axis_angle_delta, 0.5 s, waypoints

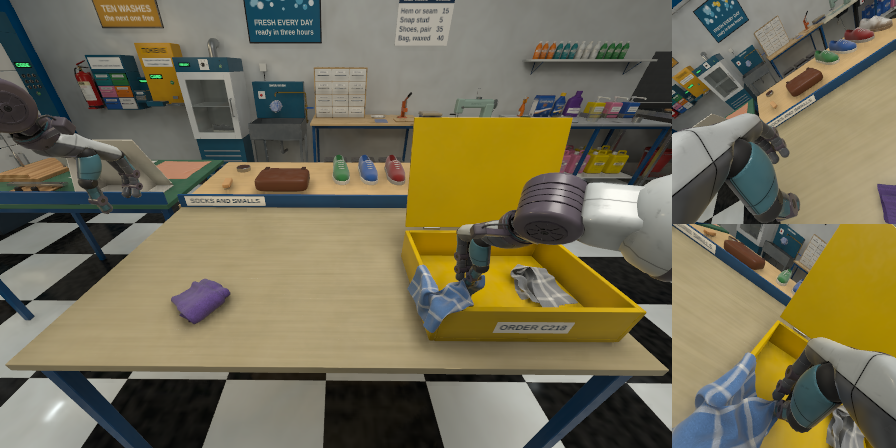R 688 -302 109, -5 -1 -100, 100 0 -5, 0, tips 20 43 152, 33 60 154, 7 59 153. L 801 521 253, 0 0 -100, -100 0 0, 60, tips 21 -18 153, 34 -98 154, 9 -99 154. Base. Head 0 32. Camera 247 0 518, 85 0 -52, 0 -100 0

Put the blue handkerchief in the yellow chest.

right position: 6.2 0.0 -4.7; rotation: 0.01 1.00 0.01 3.9; thumb: 0.3 2.0 -0.7; index: -0.3 -1.1 -0.5; middle: 0.1 -0.8 -0.4
left position: -0.1 -0.1 0.2; rotation: -0.46 -0.86 -0.22 0.1; gripper: 6.1; thumb: 0.0 0.0 0.0; index: 0.0 0.0 0.0; middle: 0.0 0.0 0.0
base: 0.0 0.0 0.0
head: -0.1 0.0
